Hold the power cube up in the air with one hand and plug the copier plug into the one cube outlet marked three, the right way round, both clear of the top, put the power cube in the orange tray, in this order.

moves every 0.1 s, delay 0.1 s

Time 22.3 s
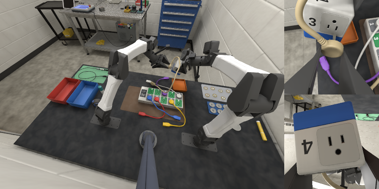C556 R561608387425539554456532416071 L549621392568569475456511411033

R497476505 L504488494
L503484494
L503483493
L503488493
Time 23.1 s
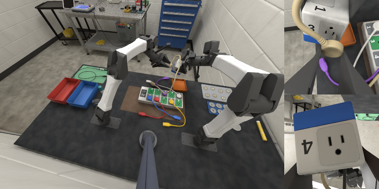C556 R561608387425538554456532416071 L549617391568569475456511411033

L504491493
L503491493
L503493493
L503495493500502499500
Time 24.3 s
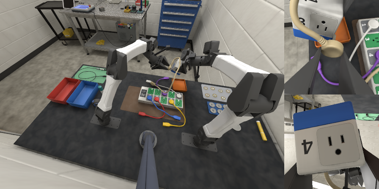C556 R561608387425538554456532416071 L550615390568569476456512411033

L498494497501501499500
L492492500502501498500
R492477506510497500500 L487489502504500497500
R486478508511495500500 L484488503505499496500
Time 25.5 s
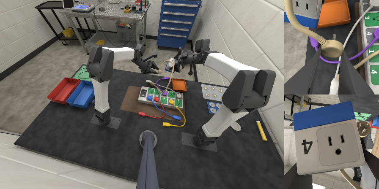C556 R548607390420537547468540414071 L536610397576565497469532411033

R497484507 L501494496
hold
hold
hold
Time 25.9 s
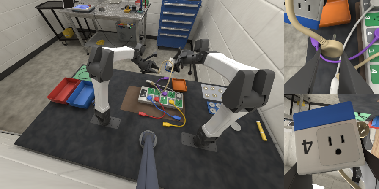C556 R548607390420537547468540414071 L536607396577564499469535412033

hold
hold
hold
hold
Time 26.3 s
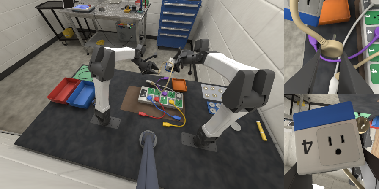C556 R548607390420537547468540414071 L536607396577564499469535412033

hold
L502506498
hold
hold
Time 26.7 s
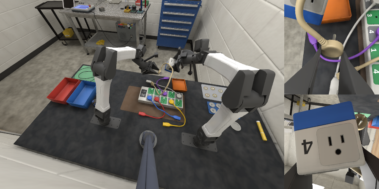C556 R548607390420537547468540414071 L536608397577564499469536412033

hold
hold
hold
hold
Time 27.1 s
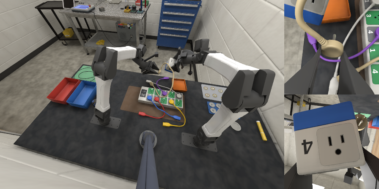C556 R548607390420537547468540414071 L536609396576565497469533411033

hold
hold
hold
hold
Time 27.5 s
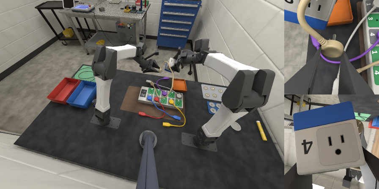C556 R548607390420537547468540414071 L536609396576565497468533411033

hold
hold
hold
hold
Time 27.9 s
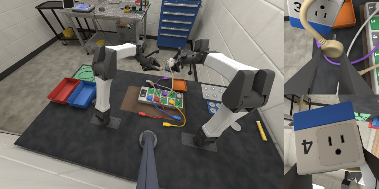C556 R548607390420537547468540414071 L536610396576565497468532411033

hold
hold
hold
hold
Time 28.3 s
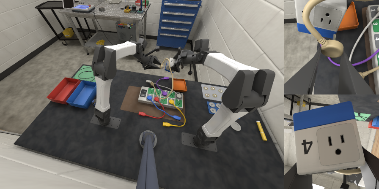C556 R548607390420537547468540414071 L536610396576565496468532411033

hold
hold
hold
hold
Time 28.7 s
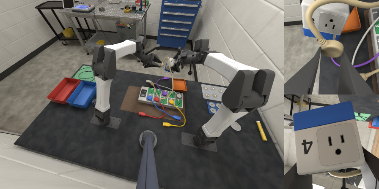C556 R548607390420537547468540414071 L535610395575565496468531411033

hold
hold
hold
hold
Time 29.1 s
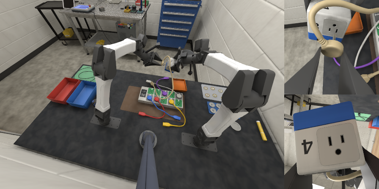C556 R548607390420537547468540414071 L535611395575566495467531411033

hold
hold
hold
L509493502
L513492500502500496500
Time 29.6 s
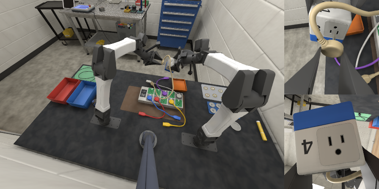C556 R548606390420537547468540414071 L535610395575566495467531411033

L511490502
hold
hold
L506494503
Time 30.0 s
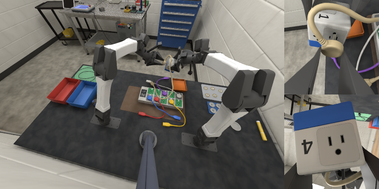C556 R548606390420537547468540414071 L538610394576565495467532411033

L508495502
L510495503
L510495502
hold
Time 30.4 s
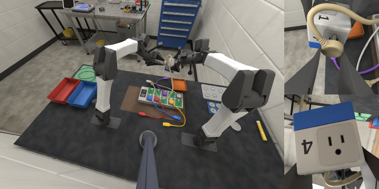C556 R548606390420537547468540414071 L539611394576565495467532411033

R497485505507498501500
hold
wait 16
R484474502510493504500 L516495492500503496500
R471463499514488506500 L525496482499506495500
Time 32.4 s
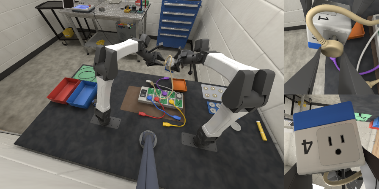C556 R548606390420536547468541414071 L540611393576565495467532411033

R461455495517483508500 L531499473498509495500
R450447490520478509500 L539501463497512494500
R440440484523474511500 L545505453496514494500
R431433478525470513500 L550507445495517494500
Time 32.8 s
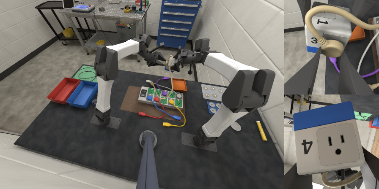C556 R547605391419535547469542415071 L542611393577564495467532411033

R424426472527466514500 L555510438494519494500
R418419467530462515500 L559511432493521494500
R413416463531460516500 L561511428492522494500
R410413460531458517500 L562512424492522493500
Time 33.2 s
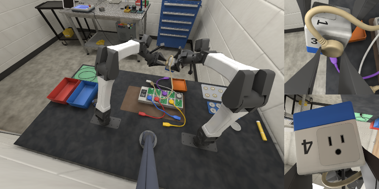C556 R546605391420535548468543415071 L543612392577564494466532412033

R409411459 L561511424492522493500
hold
R408409460533456518500
hold
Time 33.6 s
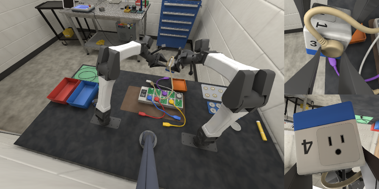C556 R547606391421537548467541415071 L545613392577564493466532412033

hold
R500500500500500500500 L500500500500500500500
hold
hold
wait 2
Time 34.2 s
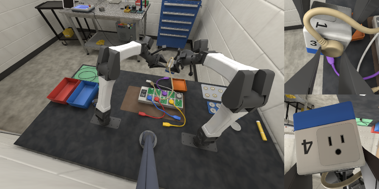C556 R549609390423542549466538414071 L544615392575566494466531411033

R489476505511493506500 L503483501502502494500
R488467507515491507500 L501475505503501492500
R494474506512494505500 L499475508503499493500
R503487504507498502500 L495480510503498495500
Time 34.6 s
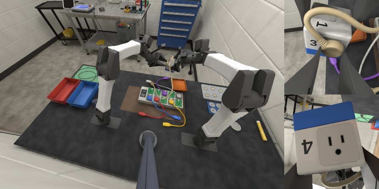C556 R549606392421536550466542416071 L543612395577564497468533411033

R503491502505499501500 L495482509502498496500
R501489502 L496482508
R494484501508495503500 L500483502501500495500
R487479501510493504500 L505485497501502494500
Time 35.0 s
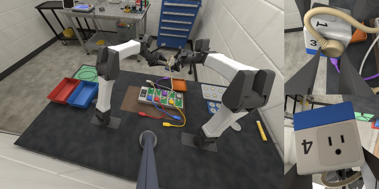C556 R549606391421536549467542416071 L543612395576564496468533411033

R488477501510493504500 L506485496
hold
hold
L505487498500502495527
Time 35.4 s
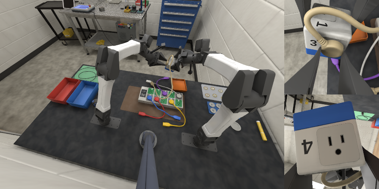C556 R548605392420535549467543416071 L543611394577564497468534412033

hold
hold
hold
R493480501 L502493499500500497503
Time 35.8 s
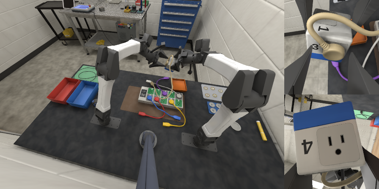C556 R548605391419534548467542415071 L544610394578562496467535412060

R498481500 L495491501
R505483498 L487489502500501498505
R517489496506496500500 L477487505
R526497494502497499500 L469485507500500500505
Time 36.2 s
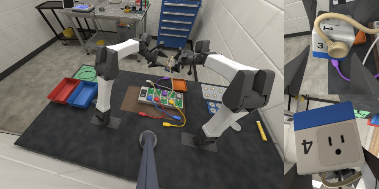C556 R551608389418534545470541414071 L539608395579561495468535412068

R525505492498498497500 L467482508
R520513493494497496500 L469481506501500499500
R518520493491497495500 L476484504
R520524494490497495500 L484487501
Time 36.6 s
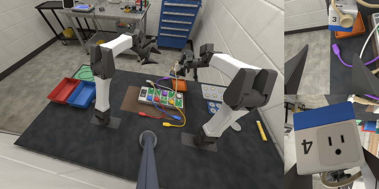C556 R561618384420547538474529408071 L528603398579561495468534412073

R520524494490498495500 L492490500
R519520496492498497500
R514512497494498498500
R508504498497499499500
